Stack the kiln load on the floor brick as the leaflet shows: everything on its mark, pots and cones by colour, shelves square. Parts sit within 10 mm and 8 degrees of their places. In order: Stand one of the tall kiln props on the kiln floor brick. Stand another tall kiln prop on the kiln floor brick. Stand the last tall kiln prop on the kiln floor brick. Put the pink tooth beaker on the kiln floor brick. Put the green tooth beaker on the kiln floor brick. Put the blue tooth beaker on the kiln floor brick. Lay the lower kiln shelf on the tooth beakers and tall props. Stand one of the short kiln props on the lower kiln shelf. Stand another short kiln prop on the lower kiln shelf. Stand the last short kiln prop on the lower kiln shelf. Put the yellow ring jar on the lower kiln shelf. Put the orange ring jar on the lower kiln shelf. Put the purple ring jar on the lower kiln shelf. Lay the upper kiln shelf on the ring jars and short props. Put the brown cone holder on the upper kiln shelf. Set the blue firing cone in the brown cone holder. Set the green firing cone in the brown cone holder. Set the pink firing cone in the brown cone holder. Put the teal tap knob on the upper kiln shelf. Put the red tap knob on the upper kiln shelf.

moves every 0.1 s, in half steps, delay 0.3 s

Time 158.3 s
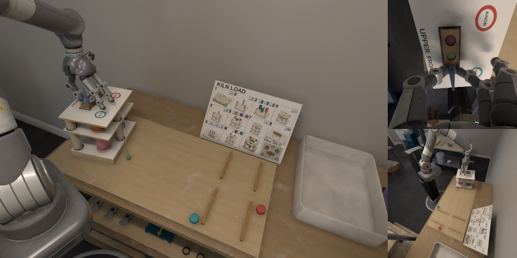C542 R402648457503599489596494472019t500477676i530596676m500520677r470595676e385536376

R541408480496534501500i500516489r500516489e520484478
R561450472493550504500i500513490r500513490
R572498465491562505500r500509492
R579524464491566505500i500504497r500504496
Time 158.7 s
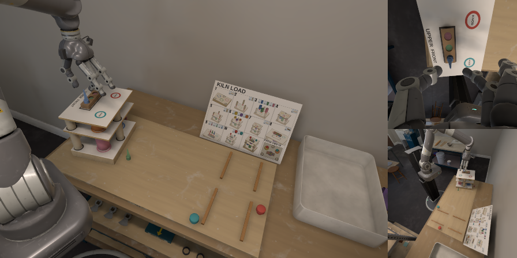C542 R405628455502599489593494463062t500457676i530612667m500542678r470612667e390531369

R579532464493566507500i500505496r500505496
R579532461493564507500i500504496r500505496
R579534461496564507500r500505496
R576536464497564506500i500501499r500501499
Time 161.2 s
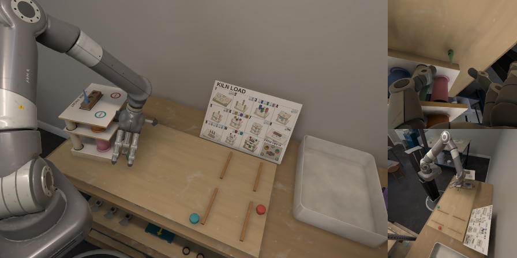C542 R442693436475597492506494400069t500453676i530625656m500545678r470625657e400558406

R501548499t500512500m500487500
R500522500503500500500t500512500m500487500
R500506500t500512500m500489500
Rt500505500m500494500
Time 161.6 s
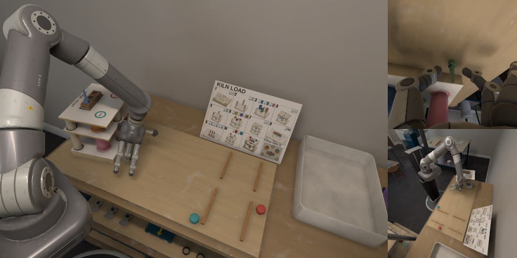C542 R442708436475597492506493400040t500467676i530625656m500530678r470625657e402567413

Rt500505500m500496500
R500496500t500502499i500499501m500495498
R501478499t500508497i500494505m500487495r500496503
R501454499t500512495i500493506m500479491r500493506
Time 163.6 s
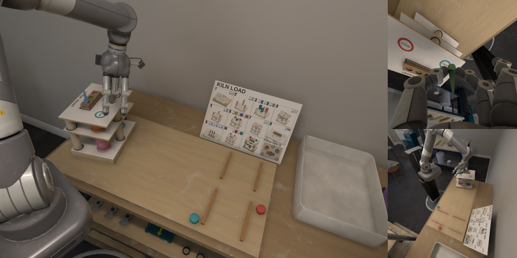C542 R431634445480597485542494409014t500479675i530598675m500516678r470598675e397533376

R427474554500436500500e475526529
R430488551499440501500e474530533
R451536533499460501500
R478580515501480501500
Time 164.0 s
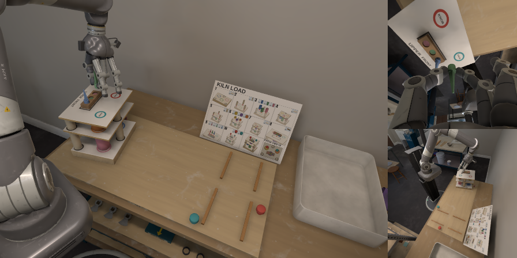C542 R415628457491597477581494442014t500479675i530595676m500516678r470595676e394537381

R496586504
R501568501
R501544499
R500524500
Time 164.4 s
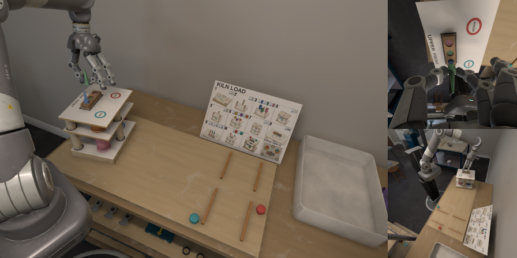C542 R404637465498597474596494472014t500479675i530594676m500516678r470594676e388544389

hold
R501502499
hold
hold
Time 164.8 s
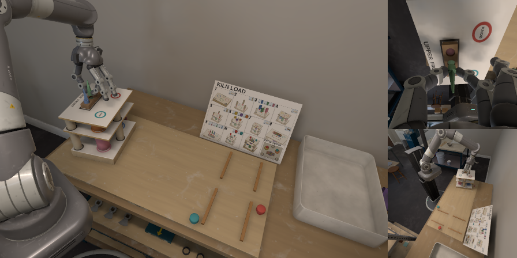C542 R404645465498597475596494471014t500479675i530594676m500516678r470594676e388546391

hold
R500510500
R499518499499500499500
R500518500
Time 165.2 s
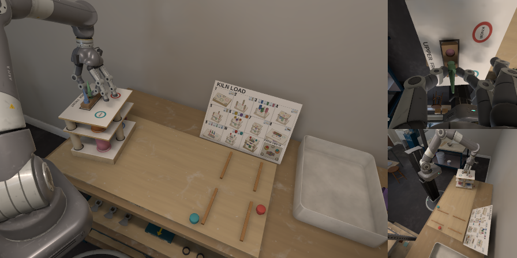C542 R404646465498597475596495471014t500479675i530594676m500516678r470594676e388546391

R500512500
R501506499
hold
hold
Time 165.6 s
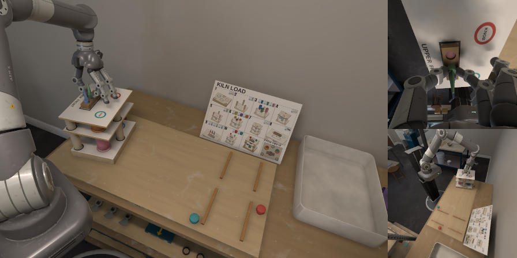C542 R404649465499597474595494471014t500479675i530594676m500516678r470594676e387547392

R500502500t500507497m500489496
Rt500500499m500499500
Rt500498500m500501500
R501498499t500498500m500503500
R501486499t500497500m500504500
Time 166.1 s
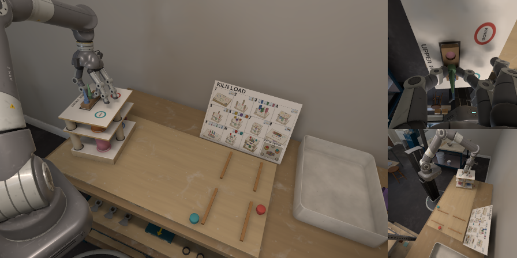C542 R404649465499597475595494471014t500479675i530594676m500516678r470594676e387547392

R501468501t500492500i500509496m500510500r500509496
R505442509501498501500t500484500i500517491m500518500r500517491
R512426524503496500500t500477500i500520488m500524500r500517491
R527444554507492499500t500479500i500516489m500522500r500516489
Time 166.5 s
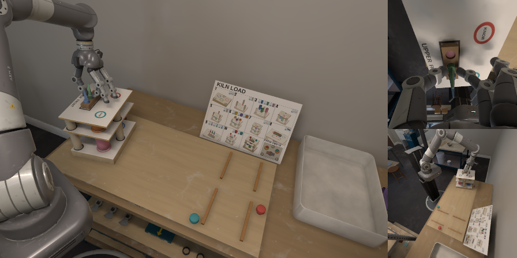C542 R404647465499597474595494471021t500475675i530595676m500520678r470594676e387547392

R541474583511490497500t500486500i500514490m500514500r500514489
R549498597511490497500i500510492r500511491
R549506600513488496500
R549510597514488497500i500503497r500504497
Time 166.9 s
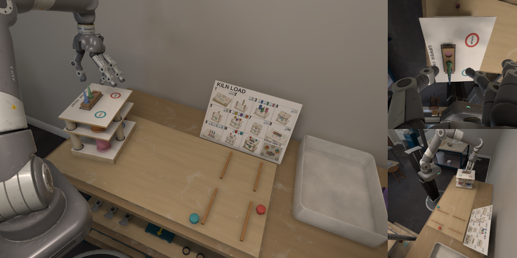C542 R408634474500598479597494475067t500454676i530616664m500544678r470615665e390546392

R549516597516488499500
R545540590513490499500
R536564576508492500500
R524588549503494500500
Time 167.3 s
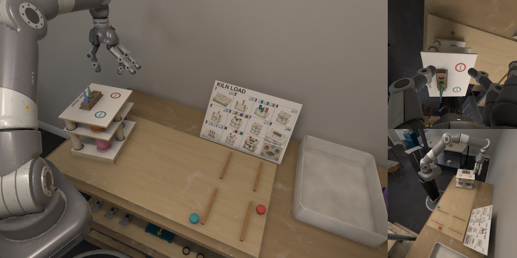C542 R419635495504599488598494483075t500450676i530624657m500548678r470624657e397558405

R512604521
R501612504497500500500
R497612494493500501500
R497614489491500503500
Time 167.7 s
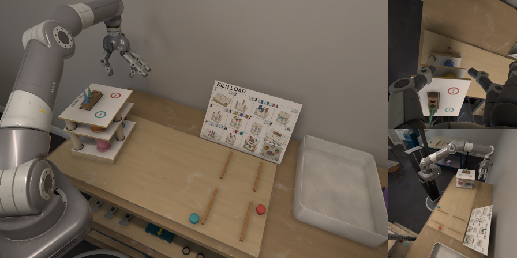C542 R426651509505599491599494488075t500449676i530624657m500548678r470625657e406576417

R498608483491500503500e491550514
R496588482492500500500e491546511
R495568483494502500500e496534510
R499544490496502501500e500522503
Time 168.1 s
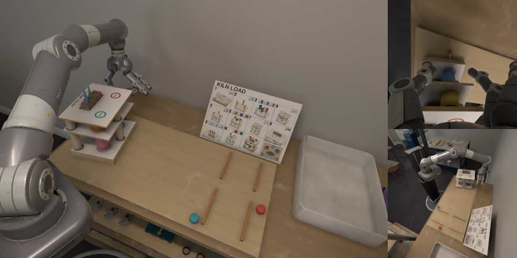C542 R425678507503599484599495489075t500449676i530624657m500548678r470625657e406590423

R499524493
R499508499
hold
hold
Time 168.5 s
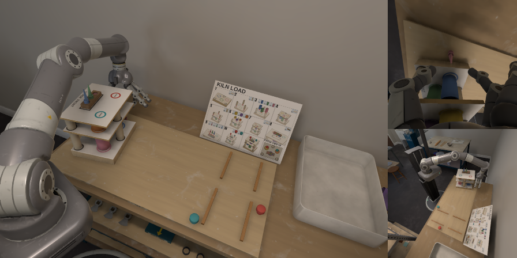C542 R425689504503598480599495488075t500449676i530624657m500548678r470625657e405596424

hold
hold
R501522499t500509500m500492500
R501548499499498499500t500512500m500488500
R501572499t500512500m500488500
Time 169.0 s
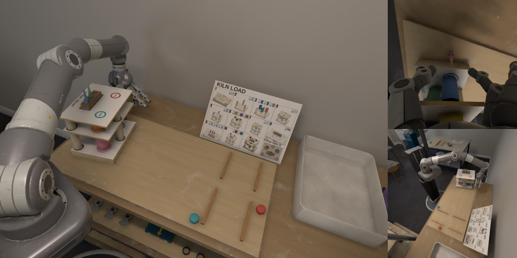C542 R424689504503598480599495488075t500449676i530624657m500548678r470625657e405596424

R500582500t500512500m500488500
R501570499t500512500m500488500
R503546500t500512500m500488500
R501522501t500512500m500488500
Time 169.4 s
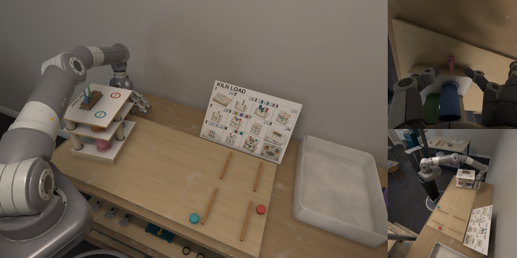C542 R425701504504598479599494489054t500460676i530624657m500537678r470625657e406602425

Rt500512500m500489500
Rt500502499i500500501m500497499
Rt500507498i500496504m500490497r500497502
R500496500t500503500i500500501m500497500r500500499
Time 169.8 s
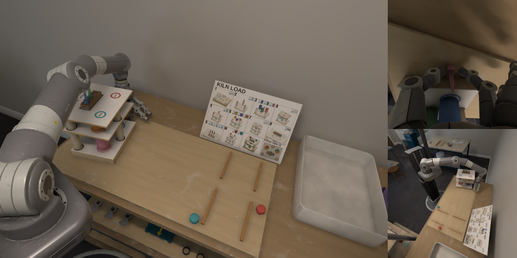C542 R425710504504598479599494489026t500473676i530624657m500523678r470625657e407610426

R500482500t500503499m500496499r500499500
R500464500t500507498i500498502m500489496r500496504
R501438501t500512495i500493506m500480491
R501418504503500500500t500512495i500490508r500492506
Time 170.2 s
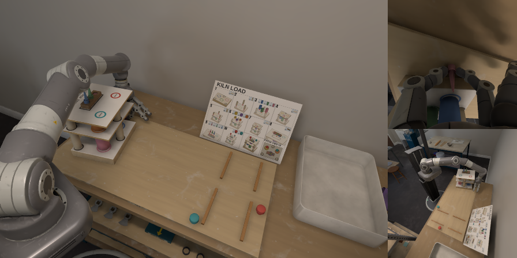C542 R425710504504598479599494489017t500478675i530624658m500518678r470623658e407610426

R501402510506500500500t500513495i500490507m500481492r500492506
R503394514507500499500i500492506r500492506
R502390517507500499500i500492505r500492505
R503390514507500499500i500492505r500492505
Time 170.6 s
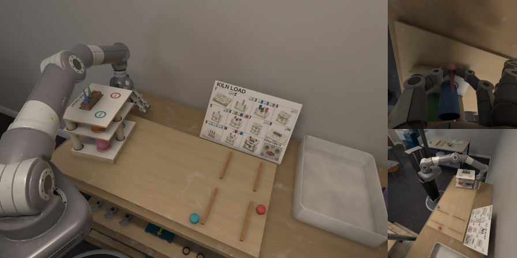C542 R425695505504598481599494489014t500479675i530616665m500516677r470616664e406600425

R503390511507500499500i500494503r500492505
R503390509507498499500i500494503r500492505
R503390506506498500500i500494503r500492504
R500392500506500500500i500494503
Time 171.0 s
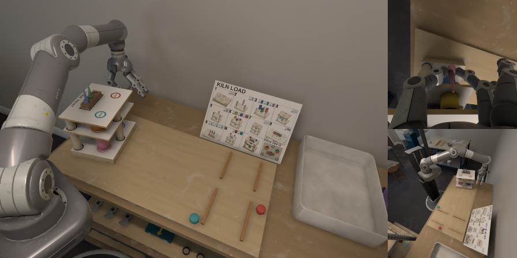C542 R426670509505599488599494488014t500479675i530606671m500516677r470607670e405587422

R489398483503502500500i500494503r500496501
R475410460500504500500r500496502
R463440436494506500500
R454472414490508501500
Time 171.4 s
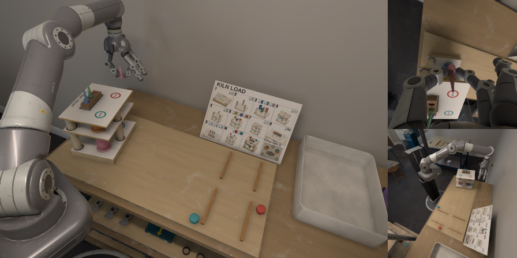C542 R426646509505600493599494489014t500479675i530599675m500516677r470598675e406576417

R448494405487508501500e446436441
R447506404487508501500
R450518410487508501500
R458528421487508501500
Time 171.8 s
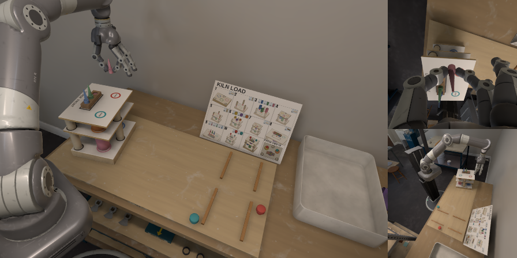C542 R417635494504599489599495484014t500479675i530596676m500516677r470595676e398559407

R473538448490506501500
R485542473
R495532489
R499518496
